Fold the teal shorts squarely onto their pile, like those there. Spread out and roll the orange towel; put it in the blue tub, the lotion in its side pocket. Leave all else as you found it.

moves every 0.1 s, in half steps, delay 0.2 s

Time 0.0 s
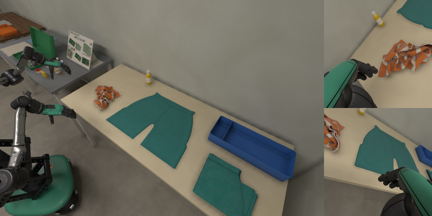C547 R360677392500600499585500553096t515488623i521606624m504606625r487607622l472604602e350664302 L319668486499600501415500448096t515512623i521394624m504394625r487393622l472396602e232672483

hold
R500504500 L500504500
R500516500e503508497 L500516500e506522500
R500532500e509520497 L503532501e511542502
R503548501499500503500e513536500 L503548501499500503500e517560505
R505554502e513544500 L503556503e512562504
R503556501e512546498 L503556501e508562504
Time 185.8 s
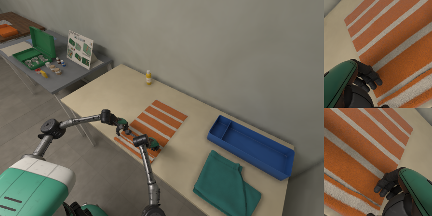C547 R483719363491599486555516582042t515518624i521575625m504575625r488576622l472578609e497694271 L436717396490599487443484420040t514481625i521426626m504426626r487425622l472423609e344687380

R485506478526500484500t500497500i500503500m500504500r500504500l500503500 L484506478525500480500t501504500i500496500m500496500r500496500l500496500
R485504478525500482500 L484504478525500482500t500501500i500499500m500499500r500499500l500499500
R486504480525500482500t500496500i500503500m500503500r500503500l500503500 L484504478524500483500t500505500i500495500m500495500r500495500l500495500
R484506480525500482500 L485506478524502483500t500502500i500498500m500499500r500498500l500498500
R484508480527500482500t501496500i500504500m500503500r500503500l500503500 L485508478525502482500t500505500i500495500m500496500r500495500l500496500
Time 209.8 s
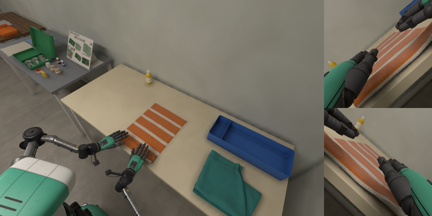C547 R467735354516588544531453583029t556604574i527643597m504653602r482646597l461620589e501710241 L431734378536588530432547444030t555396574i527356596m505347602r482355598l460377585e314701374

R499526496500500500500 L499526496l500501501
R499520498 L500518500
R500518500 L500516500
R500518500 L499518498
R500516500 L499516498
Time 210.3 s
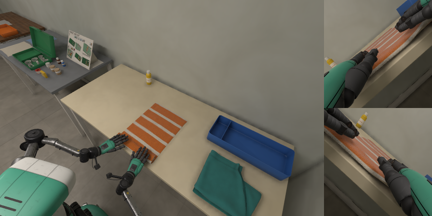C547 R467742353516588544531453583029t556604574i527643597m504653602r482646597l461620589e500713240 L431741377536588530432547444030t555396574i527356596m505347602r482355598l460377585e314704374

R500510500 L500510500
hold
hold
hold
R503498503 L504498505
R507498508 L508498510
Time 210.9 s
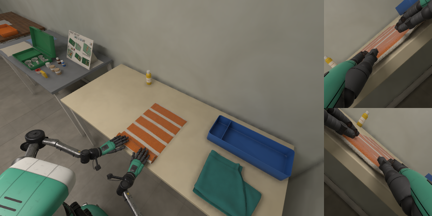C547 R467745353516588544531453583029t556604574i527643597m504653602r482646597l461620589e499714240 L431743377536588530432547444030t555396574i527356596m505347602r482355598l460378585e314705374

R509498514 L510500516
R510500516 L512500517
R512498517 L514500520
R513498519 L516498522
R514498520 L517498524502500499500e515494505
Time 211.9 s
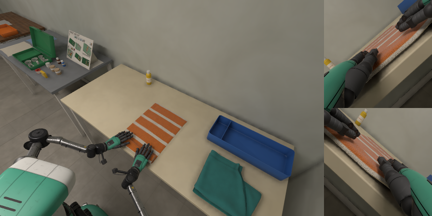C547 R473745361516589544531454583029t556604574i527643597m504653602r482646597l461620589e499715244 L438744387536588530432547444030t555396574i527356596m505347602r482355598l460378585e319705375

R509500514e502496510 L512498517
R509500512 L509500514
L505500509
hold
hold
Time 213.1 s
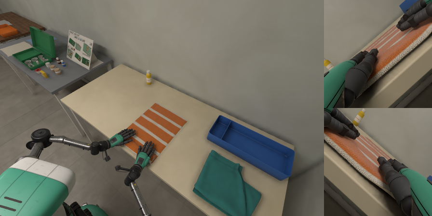C547 R476746365517587545531451582029t556604574i527643597m504653602r482646597l461620589e499715247 L441744392538587531433549445030t555396574i527356596m505347602r482355598l460378585e322707376

R504508505506500498500 L506506506
R505506509 L508506510503500497500
R509502514502500499500 L511502513
R512498515 L511500517
R512498515 L512498517
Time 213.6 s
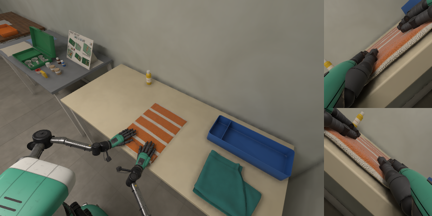C547 R477748367518585549530448580029t556604574i527643597m504653602r482646597l461620589e498717247 L443746394541585534435553446030t555396574i527356596m505347602r482355598l460378585e323709376

R510498516 L512498517e512492504
R510498516 L512498515
R511500513 L511500517
R511500513 L510502516
R510498516 L512498517
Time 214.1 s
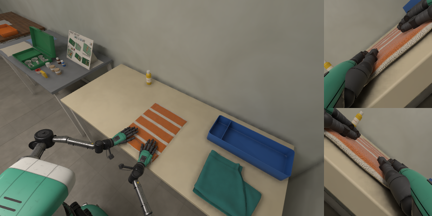C547 R480747371519585549530447580029t556604574i527643597m504653602r482646597l461620589e498717249 L446746398541585534435553446030t555396574i527356596m505347602r482355598l460378585e326708376

R510498516 L512498515
R512500515 L512500517
R511498513 L510500516
R505498509 L506498511
Lt500500501
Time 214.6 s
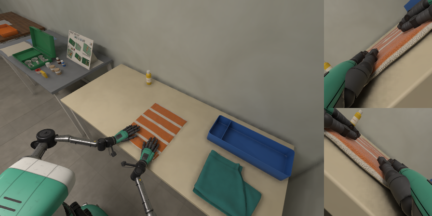C547 R483747375519585549530447580029t556604574i527643597m504653602r482646597l461620589e497717252 L449746402541585534435553446030t555396574i527356596m505347602r482355598l460378585e328708377

R500500500 Lt499500501
hold
Lt498500500
hold
R499500496 L499500496
R494500489 L494500489t499499500
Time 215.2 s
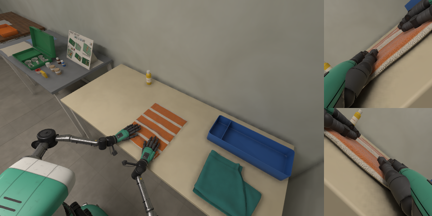C547 R483747376519585549530447580029t556604574i527643597m504653602r482646597l461620589e497717252 L449746403541585534435553446030t554396575i527356596m505347602r482355598l460378585e329708377

R488500485 L488500485t497499500
R485500482 L487500481
R484500478e503496486 L484500478
R482500475e505496483 L482500475t500500499
R482500473e503498484 L480500475
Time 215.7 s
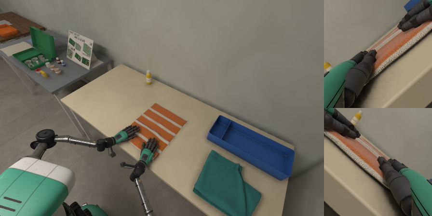C547 R481747372519585549530447580029t555604574i527643597m504653602r482646597l461620589e498717250 L447746399541585534435553446029t551395574i527356596m505347602r482355598l460378585e326708376

R480502473 L480502473t499499500
R482500473 L480500473
R480500473 L482500473e487494498
R482500475 L482500475499500503500t501501500
R483502476500500500500 L483500476t501501500
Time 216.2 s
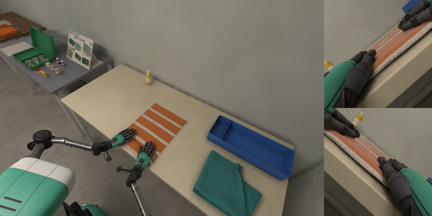C547 R476747365519585550530447579029t555604574i527643597m504653602r482646597l461620589e498717245 L442746393541585534435553446028t550394574i527356596m505347602r482355598l460378585e322708375

R484500480 L486500480t502501500
R487500481 L488500483t501500500
R491500488 L491500488t499500500
R496500495 L495500493t500500501
hold
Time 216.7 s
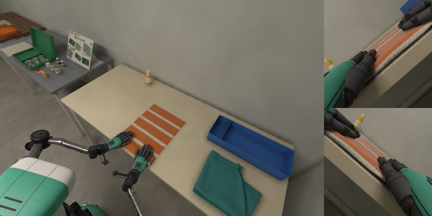C547 R472748360519585550530447579029t555604574i527643597m504653602r482646597l461620589e498718242 L438746388540585533434552446028t551395574i527356596m505347602r482355598l460378585e319708375

hold
hold
R497486499504500499500 L499486498503500497500
R497472497508500497500 L499472496506500494500t501501500
R496464495509502497500 L498466494507500491500t502501500
R495466493511502496500e502490493 L495468493507500489500t503501500
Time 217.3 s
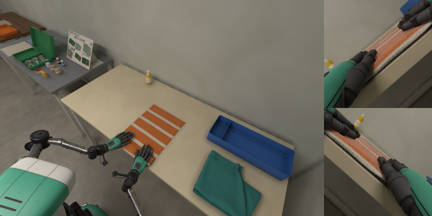C547 R472746360519584551530446579029t555604574i527643597m504653602r482646597l461620589e498717241 L438745387542584534435554447029t552395575i527356596m505347602r482355598l460378585e318708375

R489472483516502496500 L488472485507498485500t503501500
R486476473523504498500 L478474476508496480500
R481480466525504499500 L473480467508496476500
R479478467526504501500 L473478467508496474500
R479480467526504501500 L473480467508496474500
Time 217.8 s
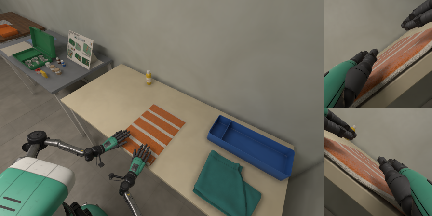C547 R469738356522575562530434569029t555604574i527643597m504653602r482646597l461620589e498718236 L435737384552575541444566449030t555396575i527356596m505347602r482355598l460378585e313709372

R480480469526506501500 L473480467508494476500e481508490
R482480468525506499500 L473480467508494476500
R481480471523504500500 L476480470506496476500
R487488481515502501500 L485488482503498486500
R495496493506502500500
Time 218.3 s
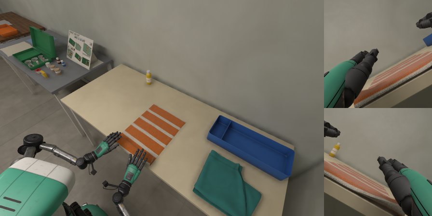C547 R465732348525559577533420551029t555604574i527643597m504653602r482646597l461620589e495721229 L429731375565558548463580453030t555396575i527356596m505347602r482355598l460378585e308712369

L500500500
R501500502500500500500
R500498500
Lt511508504i499505506m500502502
Lt523532520i497516515m500510509r501505506l501501501
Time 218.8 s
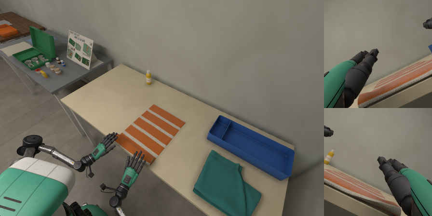C547 R463731347526555579534418546029t555604574i527643597m504653602r482646597l461620589e495722229 L428730374567555549466582454030t555396575i527356596m505347602r482355598l460378585e308712368

Lt514562538i495524521m499525518r503516514l503503504
Lt479584545i495530520m499538519r504527519l507509510
Lt441584529m500535512r503523515l510517515
Lt447554511i499513506r502519509l507512510
Lt469528498r501513505l504505504
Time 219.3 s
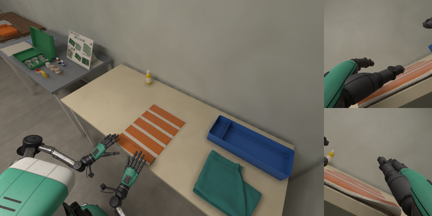C547 R464731347525555579534418546029t555604574i527643597m504653602r482646597l461620589e495722229 L428730374567555549466582454073t561471620i522386621m504381623r486377615l466384593e308712368

Lt488510497r501508502l502503502
hold
Rt511492504i499496505m500498502
Rt523467520i497489512m500487511r501495505l500502498 Ll500501501
Rt514438538i495473522m500473519r503482516l503498502 Ll500501501
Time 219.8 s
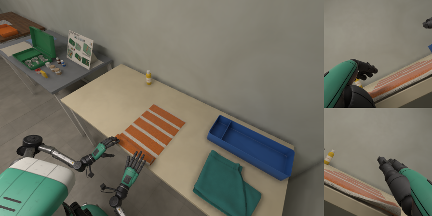C547 R464731347525555579534418546029t556604575i527643597m504653602r482646597l461620589e495722229 L428730374567555549466582454096t515512623i521394624m504394625r488393622l472395602e308712368

Rt479416544i496473520m499469517r504475518l507490510 Ll500500501
Rt441416529i497481512m500469512r504472514l509487512
Ri499486506m500479505r502481507l507491508
Rt469472498m500489502r501490503l504494504
Rt488490497r500496501l502496503
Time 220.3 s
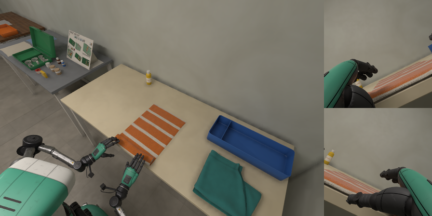C547 R464731347525555579534418546093t535504626i522612622m504613624r487613620l469610598e495722229 L428730374567555549466582454096t515513623i521394624m504394625r488393622l472397603e308712368

hold
hold
hold
hold
hold
hold
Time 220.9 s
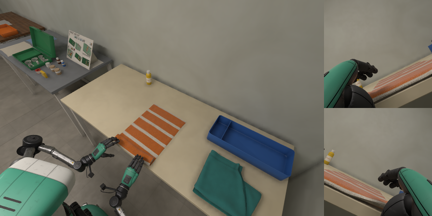C547 R464731347525555579534418546096t515487623i521605624m504606625r488607622l472605602e495722229 L428730374567555549466582454096t515513623i521394624m504394625r488393622l472397603e308712368

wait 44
R501500504t500503501i500498501m500497500r500497500l500498501 L503500501t500499500i500503501m500501500r500502500l500501500
R505500507t500505502i500496502 L504500505t500494501i500507502m500502500r500505500l500502501
R505500509i500496501m500499500r500496500l500497502 L505498509t500495501i500505501m500503500r500502500
R507498508t500508502i499494501r500495500l500496502 L505498509t500494502i500503501m500501501r500505500l499501501
R507498508t500502500i500498500m500498500r500498500l500501500 L505500507t500491502i500504501m500503501
R505498509t500503500i500496500m500495500r500495500l500499501 L505500507t500495500i500505500m500505500r500504500l500502501
R505500509t500502499m500495500 L506498506t500498499i500503499m500504499r500504500
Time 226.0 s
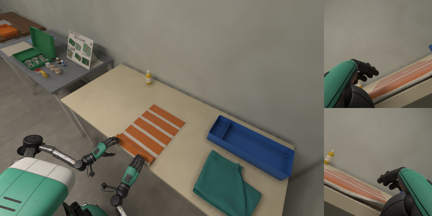C547 R465731349525555579534418546092t515495625i521599626m504604625r488600622l472600605e495722230 L429730376567555549466582454093t515506625i521400626m504396626r488399622l472401605e308712369

R505500509t500504500i500496500m500495500r500495500l500494503e505494507 L506498506t500500499i500501499m500504500r500505500l500503501
R505500509t500504500i500496500m500495500r500496500e505494507 L505500509t500498500i500502500m500505500r500505500l500503501
R507500508t500505500i500496500m500495500r500495500l500495502e504498505 L505500509t500495500i500505500m500505500r500505500l500502501
R505500507i500496500m500495500r500496500l500496501 L505498507i500505500m500505500l500503501
R506500506t500504500i500496500m500495500r500495500l500496502 L505498507t500496500i500504500m500505500r500505500l500505502
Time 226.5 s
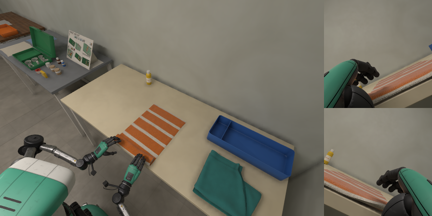C547 R466731351525555579534418546080t515500625i521593626m504596625r488594622l472595607e496721232 L430730378567556549466582453080t515500625i521406626m504404625r488406622l472405607e309712369

R505498509t500504500i500496500m500495500r500496500 L505498509t500496500i500504500m500505500
R505498509t500504500i500496500m500495500r500495500l500498500 L505500507500498500500t500496500i500505500m500505500r500505500l500505501
R505498509t500504500i500496500m500495500r500496500 L505500507t500496500i500504500m500505500
R507500508t500504500i500496500m500495500r500495500l500496500 L505500507t500496500i500505500m500505500r500505500l500504500
R506504506t500504500i500496500m500495500 L505504507t500496500i500503500m500505500
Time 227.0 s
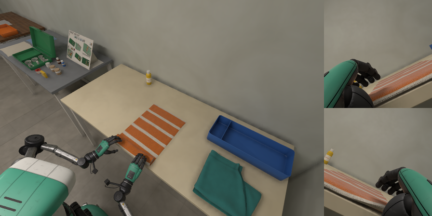C547 R468731353525555579534418546066t515506625i521587626m504588625r488587621l473588609e496722233 L432730380567555550467582453066t515493624i521414625m504412625r488413622l472412609e310713370

R505508507t500501500i500499500m500499500r500496500l500496500 L504510505t500496500i500502500m500501500r500504500l500503500
R505512507t500506500i500497500m500498500l500498500 L504512505t500499500i500502500m500502500
R504514505t500504500m500497500 L504512505t500499500i500501500m500501500
R501514502m500498500 L503514501t500495500i500503500m500502500
R500516500m500498500 L500516500t500499500i500501500m499500500
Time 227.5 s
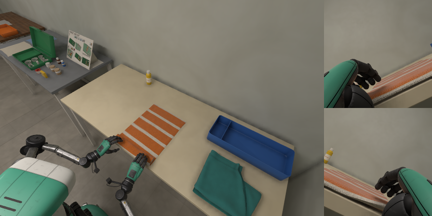C547 R469733355525555579534418546055t515512625i521582626m504583625r488581622l473583609e495723234 L433732381567555550467582453057t515489625i521418625m504417625r488419622l472417609e311714370

R500516500 L500518500t500496500i500503500m500502500
R500516500m499500500l500499500 L499516498502500499500t499500500i500501500m500502500r500501500l500501500e503500501
R497510497503498497500t500504500i500497500m500499500r500495500l500495500 L498510494503500497500t500497500i500502500m500501500r500505500l500505500
R495506491507498495500t500501500i500498500m500498500r500499500l500499500 L495504493506500494500t500500499i500501500m500502500r500502500l500501500
R491504488509500495500t500504500i500498500r500495500l500496500 L493504492509500495500t500501500i501500500
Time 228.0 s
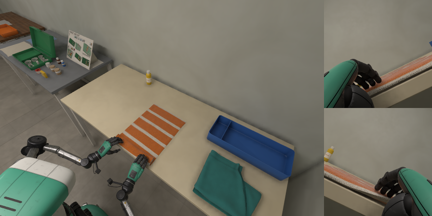C547 R469737355526555580533418546052t515514625i521581626m504581625r488581622l473582609e494724233 L433736381567555550467582454051t515485625i521421625m504419625r488419622l472418609e312715370

R491502488508502493500t500499500m500498500r499500500l500501500 L493502492509500495500t500501500i500501500m500502500l500499500
R492502490508500493500t500499500 L495502491508500493500m500502500
R492502490509500495500t500500499r500499500l500501500 L494502489508500493500t500498500m500502500r500502500l500501500
R494502489511500494500t500501500i500499500m500498500r500499500 L494502489510500492500t500495500i500502500r500506500l500506500
R492502490509500495500 L495500491509500495500t500499500i500501500r500501500l500501500
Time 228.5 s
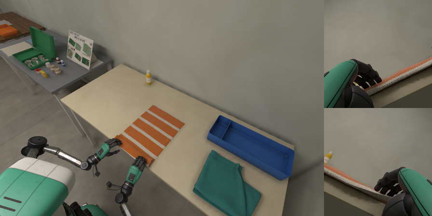C547 R468737353528548583528413540049t515515625i521579626m504579625r487579622l473580609e493726231 L432736379570547554472587460049t515485624i521422625m504421625r488420622l472419609e312717369

R495502493505500496500r500499500 L496500495505500496500
hold
Rr501499500
Rt500499500 L500500500
Rm500498500
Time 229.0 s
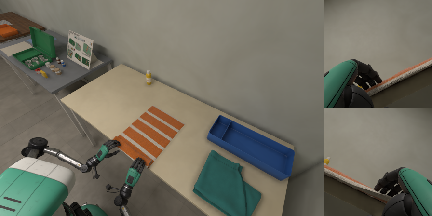C547 R467737351530542586525410536047t515516625i521578626m504578626r488578622l472580609e493727231 L431736378572542556475590464047t515484624i521423625m504422625r488421622l472420609e311718368

hold
Rm500498499 L501500502
Rm500499499
Rr500499499 L501500502
hold
Rr499499500
Lr499501500
Rt500502500i500498500r500495500l500496500 Lt500499500i500501500r500505500l501504500
R500496500504500499500t500507499i500496499r500494500l500494500 L500498500504500499500t501494500i500503500m500502500r500507500l501506500
R500496500505500496500t500505500i500495500m500496501r500496500l500497500 L500496500t500495500i500504500m500505500r500504500l500503500
R500496500505500496500t500503500i500498500m500499501r500496500l500497500 L500496500505500496500i500502500m500502500r500504500l500503500
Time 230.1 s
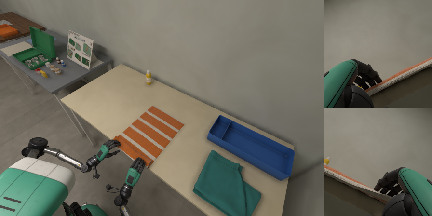C547 R467737351530542586525410535045t515517624i521577626m504577625r487576622l472577609e493727231 L431736378572542556475590465046t515483624i521423626m504422625r488424622l472423609e312718368

R500496500505500496500i500499500m500499500r500498500 L500494500505502496500i500502500m500502500
R498494501t500499500i500499500m500498500r500497500l500498500 L500496500505502496500t500501500r500504500l500503500
R498494501504500499500t500504499i500497499m500498499r500496500l500497500 L498494501t500496499i500503499m500502499r500505500l500503500
R500494500506500498500t500502500i500498500m500498500r500498500l500498500 L500496500503500497500t500498500i500503500m500502500r500503500l500502500
R500496500505500496500t500504500i500496500m500495500r500495500l500496500 L500494500505500496500t500496500i500505500m500505500r500504499l500504500
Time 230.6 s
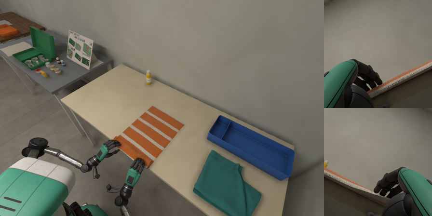C547 R467736352531538587523408532038t515521624i521573625m504574626r487572622l472573609e492728231 L431735379573537557478592469038t515479624i521427625m504426625r488429622l472428609e312719368

R500496500505500496500 L500496500505500496500t500497500l500503500
R500494500t500503500i500496500m500495500r500495500l500495500e504494505 L500494500504500499500t500496500i500505500m500505500r500505500l500504500
R500492500t500503500i500496500m500495500 L501492502t500496500i500505500m500505500
R501490502t500503500i500496500m500495500r500496500l500496500 L501490502i500505500m500505500r500505500l500504500
R501490502t500504500i500496500m500495500 L501492502498500501500t500497500i500504500m500505500
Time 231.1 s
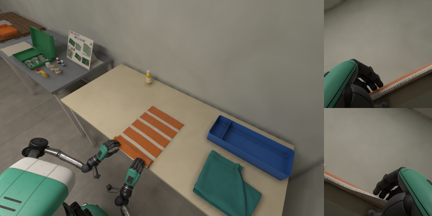C547 R467735352532534589520406528027t515526624i521568625m504568625r487566622l472567609e493727232 L431733379574533558479594472026t515474624i521434625m504432625r487434622l472433609e312719368

R501490502498500501500i500495500m500495500r500496500l500496500 L501490502t500496500i500504500m500505500r500504500l500504500
R503490501t500504500i500495500m500495500 L501490502m500504500
R503492501498500501500t499504500i500495500m500495500r500496500l501497500 L501490502498500501500t500496500i500504500m500505500r500503500l500503500
R500494500497500503500t499504500i500496500 L503494501497500503500t500496500m500503500
R500494500497500503500t500504500i500496500m500497500r500496500l500497500 L502496499497500503500t500496500i500504500m500504500r500503500l500503500
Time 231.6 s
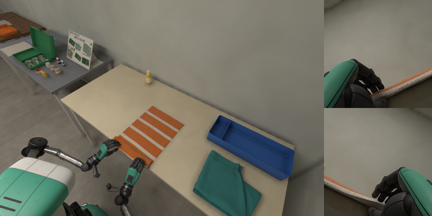C547 R467732352532535588521407529015t516531624i521561625m504560626r487561622l472562609e493726232 L431731379574534558479593471014t515469624i521440625m504439625r487440622l472438609e311718368

R500496500497500503500t500504500 L500496500497500503500t500496500
R500496500496500501500t500505500i500494500m500494500r500494500l500495500 L500496500496500501500t500495500i500506500m500506500r500506500l500506500
R500496500496500501500t500506500i500493500r500494500l500494500 L500496500494500502500t500494499i500507499m500507499r500506500l500506500
R500498500496500501500t500507500i500492499m500493499r500494499l500494500 Lt500495500i500508499m500507499r500506500l501506500
Rt500503499i500490498m500492499r500493499l500494500 Lt500497499i500507498m500508498r500506499l501506500
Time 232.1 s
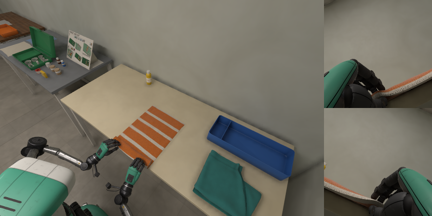C547 R467731352531538587523408532007t515534625i521557627m504556627r487554622l472557610e494725231 L432730380573538557477592468008t515466625i521444627m504444627r487445622l472444609e311717368

Rt500508498i500493498m500496498l501495500 Li500503499m500508499r500505499
Rt501514496i499491497m500495497 Lt500489497i499506498m500504498
Rt501520495i499491497m501495497 Lt501483496i499508498m501504497
Rt501521494i499490496r501498499 Lt501480494i499510496m501505496
hold
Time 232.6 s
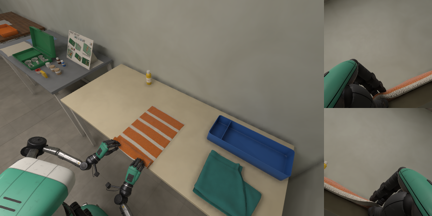C547 R467731352530539587523409533005t515532626i521552626m503552626r486549622l473549610e494725231 L432730380573539556476591467007t515469626i521447626m504447627r487451622l473451610e311717368

Li499509497
Ri498489496 Lt500483495
hold
hold
R503490501496500506500 L500492500495500504500
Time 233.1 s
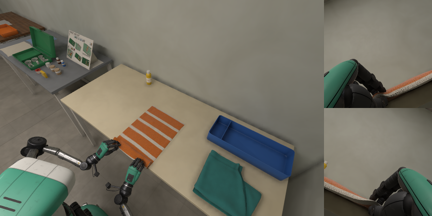C547 R467731352530539587523409533005t515534626i522554627m504553627r487549623l473549610e494725231 L432730380573539556476591467005t516466625i521447626m504447626r487451622l473451610e311717368

R505480502490500508500 L501486502490498508500
R505474502488500509500 L501480504488498509500
R503474503488500509500 L503480503486500509500
R505478507483500512500 L504482505481500513500
R507482508476500517500 L505484507478500516500e502470512
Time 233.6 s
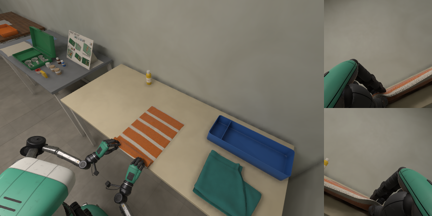C547 R468728353528546584528412539004t515534626i521554627m504552627r487548622l473549610e495722232 L432728380570546554472588461004t516466626i521447626m504447626r487452622l473451609e310714369

R508484510473502520500 L505484509475500520500
R508484510473500520500 L506484511473500520500
R508484510473500518500 L506484511473500520500
R508484510473500518500e513468525 L508484510473500520500i499509497
R509484512473500518500 L508486510473500518500
